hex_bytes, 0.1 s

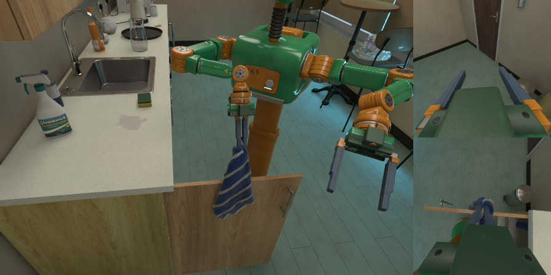R 130 526 619, 6 86 -50, -99 -1 -14, 7. L 300 377 303, -41 42 -81, -90 -2 44, 80. Camera 1572, 2 63 78, 100 -3 0

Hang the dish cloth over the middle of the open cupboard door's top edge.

6F58028058007247F3F31800800800800800800000
